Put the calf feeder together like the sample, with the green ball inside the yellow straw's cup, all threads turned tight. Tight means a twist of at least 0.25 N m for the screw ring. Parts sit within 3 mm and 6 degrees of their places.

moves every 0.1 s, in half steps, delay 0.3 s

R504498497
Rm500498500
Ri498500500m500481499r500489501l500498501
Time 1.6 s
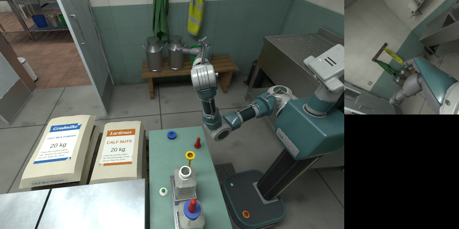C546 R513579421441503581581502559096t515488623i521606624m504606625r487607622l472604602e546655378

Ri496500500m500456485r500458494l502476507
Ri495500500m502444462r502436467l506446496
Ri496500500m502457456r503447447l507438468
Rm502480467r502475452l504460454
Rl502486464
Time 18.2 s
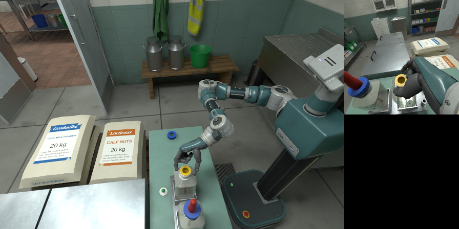C546 R507662329481572434404500528035t515512624i515581626m506543574r490540565l479539559e542645435

hold
hold
hold
hold
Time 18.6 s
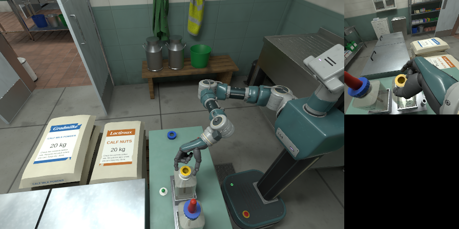C546 R507662329481572434404500528035t515512624i515581626m506543574r490540565l479539559e542645435

hold
hold
R506484511t500502500i500498500
R511470526t500508500i500492500
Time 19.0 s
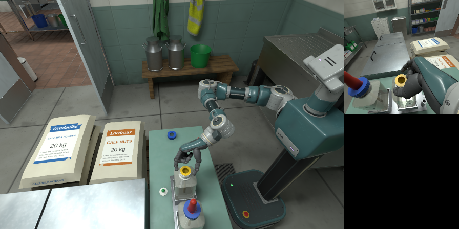C546 R507662329481572434404500528035t515512624i515581626m506543574r490540565l479539559e542645435

R510458543500498500500t500502500i500498500
R506460554500492500500t500506499i500494499m500500499r500501499l500500499e520480563
R484476568502480500500t500502500i500496500m500501500r500501501l500499500e534488583
R464500578504472499500t500504500i500495500m500500501
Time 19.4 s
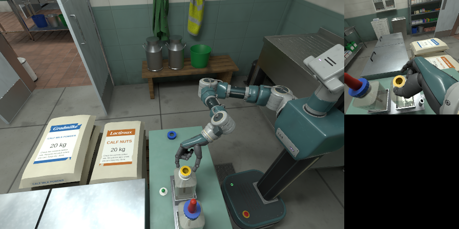C546 R508657334481572434404500527028t515517624i515576626m506543574r490540566l479539559e543643439

R443530578506468499500t500503500i500496500m500500501l500500501
R435554565504466499500t500504500
R432574547502466500500t500502500i500497500m500500499
R433586533500468500500t500506499i500493499m500500497r500500498l501500498
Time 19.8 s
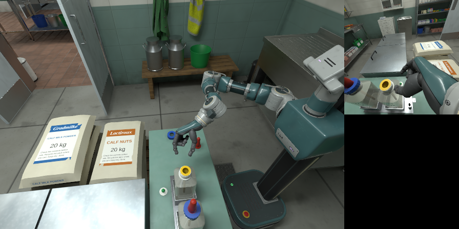C546 R504655347490573433401500514023t515520624i515572625m506544574r490540566l478539559e548642452

R436594516498472500500t500499500i499500500m500501500r499500500l501500500e504534499
R442600503496474501500t500504499i500496499m500501500r500500499l500500499
R447602490494476501500t500499501i500503501m500500502r500500501l500500501
R454606480492478500500
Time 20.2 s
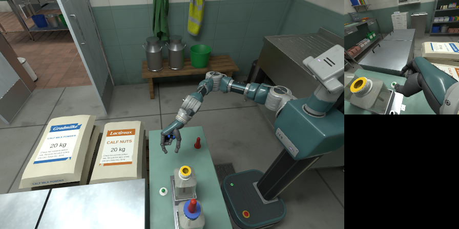C546 R489673356508574433401501489016t515525624i515567625m506543573r490541565l479539559e554651461

R462602469492480500500
R470598461492482500500
R482584457494484501500
R492570457496486501500
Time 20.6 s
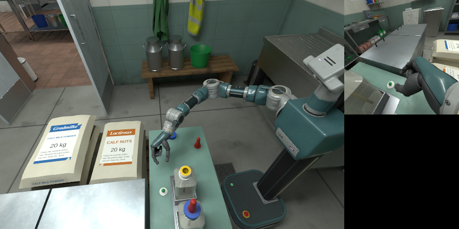C546 R480691354519570432403501475018t515524624i515570626m506543574r490541566l479539560e552658455

R501548463498490500500
R507532472
R507512484
R505504493
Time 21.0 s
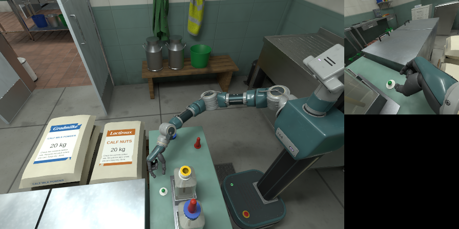C546 R476708345527568431407500464018t515524625i515570626m506543574r490541566l479539560e550670443

hold
hold
R507510484e496500491
R513522471
R517534458
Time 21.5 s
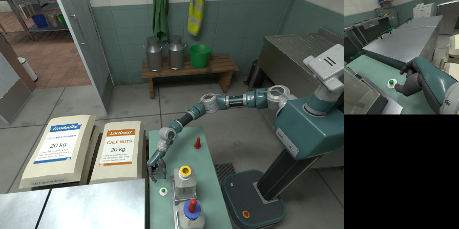C546 R477711343527567431407500463018t515524625i515570626m506543574r490541566l479539560e549673439

R517536458
R517534462
R513526473
R509514484
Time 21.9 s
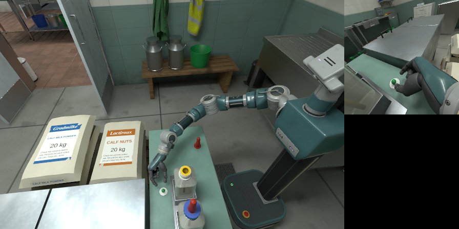C546 R479716337527567431407500463018t515524625i515570626m506543574r490541566l479539560e549675435

hold
hold
hold
hold
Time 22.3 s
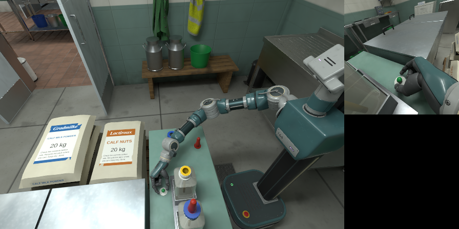C546 R481720332527567431407500463018t515524625i515570626m506543574r490541566l479539560e549677432

Rt500504500i500496500
Rt500506500i500494500
Rt500506500i500493500
Rt500506500i500493500
Rt500505500i500493500
Rt500505500i501493500
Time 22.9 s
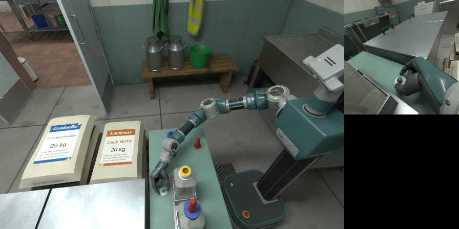C546 R481720332527568431407500463012t515527625i516566626m506543574r490541566l479539560e549677432

Rt500502499i501496499
Rt500506498i501493497m500500498r500500498l500500498
Rt500507498m500500497r500500497
Rt500509498i500492498l501500497
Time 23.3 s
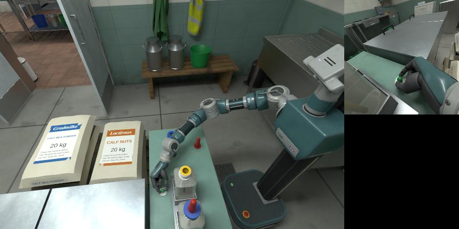C546 R481720332527567431407500463006t515531625i516561627m506543574r490541566l479539560e549677432

Rm500500497r500500497
Rm500500497r500500497l501501497
hold
Rm500500497r500500497
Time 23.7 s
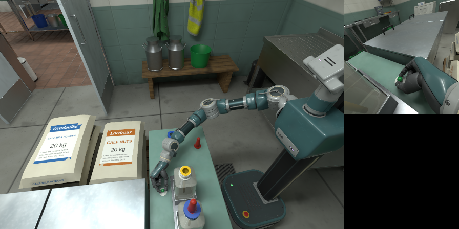C546 R481720332527568431407500463006t515531625i515560626m506544572r490541564l479539557e549677432

R502488500t501508498m500500497r499501498l500501498
R502470500
R502442500
R502418502500506500500e486450523
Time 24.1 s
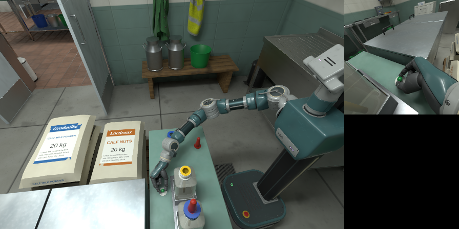C546 R481720332527567431407500463006t515531625i515560626m506544568r490541560l479540555e549677432

R501398504500512500500
R499388506500514500500
R503382506500516500500
R507382505500518500500
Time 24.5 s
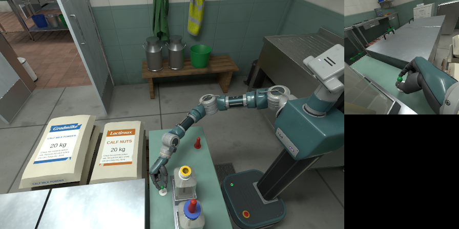C546 R480708333525567431406500466006t515531625i515560626m506544567r490541559l479541553e547671435

R515382503500520500500
R522384500500520500500e497442519
R532384498502522500500e499442516
R544390496502522500500e498442509
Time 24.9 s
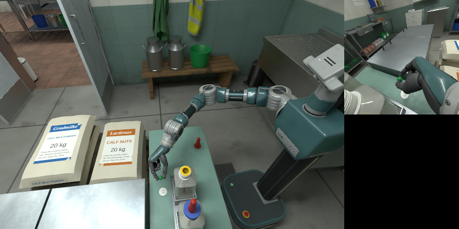C546 R481682334516568428402500479006t515531625i515560626m506544567r490541559l479541553e545655443

R560398493502522500500
R577412488504524499500
R586434484504524499500
R590462479504522501500
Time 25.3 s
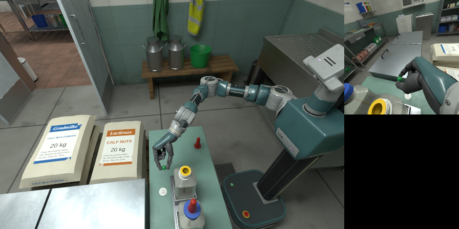C546 R486662334506568427400500492006t515531625i515560626m506544567r490541559l479541553e545646445

R574498482504518499500
R552526486504514499500
R529542492502508500500e497512493
R513542495502504500500e500514500
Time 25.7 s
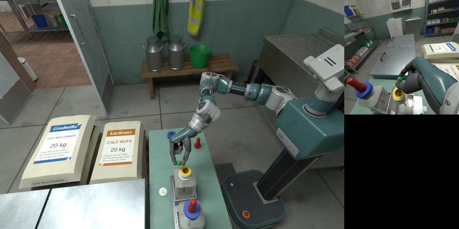C546 R504651331492570429400499510006t515531625i515560626m506544567r490541559l479541553e544638443

R504532499e501510504
hold
hold
hold
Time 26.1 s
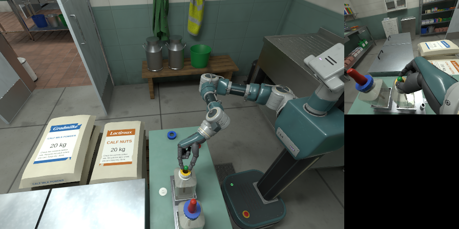C546 R507659330490571431401499514006t515531625i515560626m506544567r490541559l479541553e544641442

R501502496t501504499i501496499
R501504496t500501500i500499500
R501504496t500499500i500501500
Rt500498500i500502500
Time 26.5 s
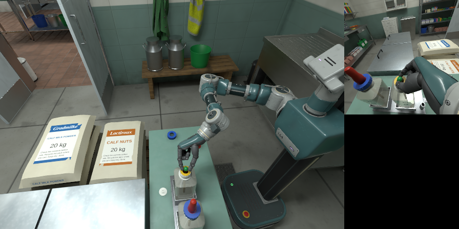C546 R507659330490571431401499514006t515531625i515560626m506544567r490541559l479541553e544641442

Rt500498500i500502500
Rt500497500i499503500
Rt500493499i499508499m500500502r500500502l500500502
Rt500496500r500499504l500498503
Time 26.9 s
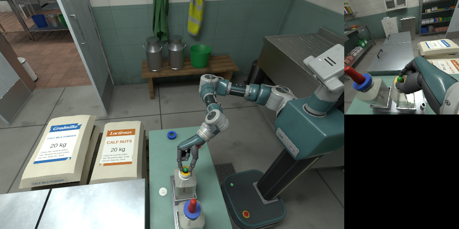C546 R507660330490571431401499514009t515529625i516562626m506544567r490541559l479541553e544641441

Ri500505499m500500502r500499505
Rt500501500i500501500m500500502r500499504l501498503
Rm500500502
Rm500500502r500500502
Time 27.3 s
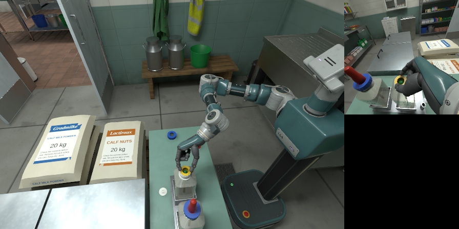C546 R507660330490571431401499514017t515524625i515569625m506544569r490540563l478539556e544641441

Rm500500502l500500501
R503492507t500495500i500505500m500500502l500500501
R506478519t500494500m500500502
R507460537500496500500m500500502l500501501
R506448554502488500500m500500502
R504452575504480499500
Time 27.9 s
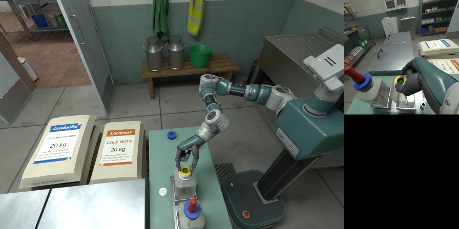C546 R507660330490571431401500514017t515524624i515570626m507544571r490540566l479538559e544641442

R499462592508470500500
R495480603510462500500
R494500609510460500500
R498522608508460500500
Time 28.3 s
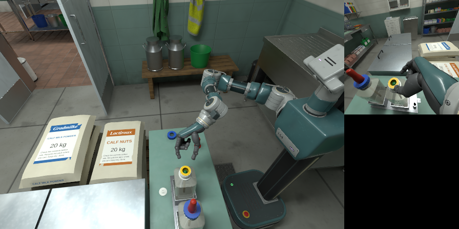C546 R508650343497573431400500504024t515519624i515574626m507543574r490540566l478539559e551638457

R502538606507460503500e567518573
R503550601504460501500
R506558597502458502500
R509568592500458500500
